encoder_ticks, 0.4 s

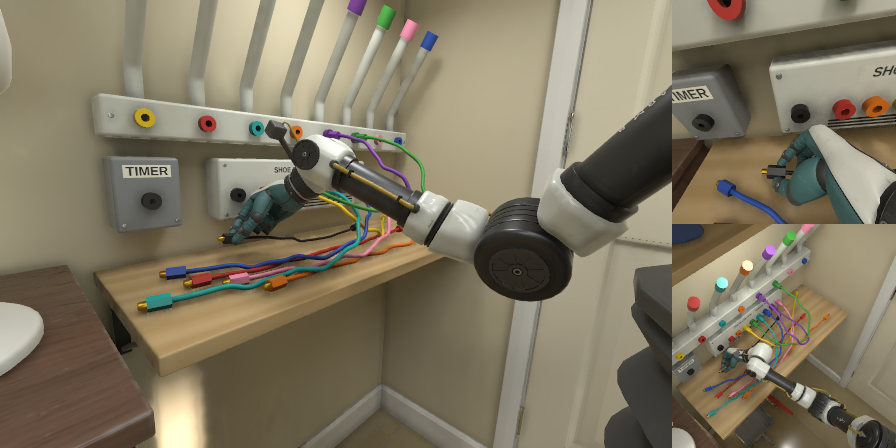R joints 33 23 88 30 -62 51, 657 -337 833, 38 57 -73, 80 -60 -4, 6, tips 13 31 125, 17 59 125, 7 46 63, -10 44 56, -22 42 51. Torso joints 255. Base. Camera 258 113 979, 40 -90 -20, -91 -41 3
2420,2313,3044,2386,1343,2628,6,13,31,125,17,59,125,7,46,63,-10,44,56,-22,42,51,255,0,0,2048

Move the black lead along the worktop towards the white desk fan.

2421,2313,3045,2387,1340,2628,0,17,48,120,19,45,120,7,46,63,-10,44,55,-22,42,51,255,0,0,2048
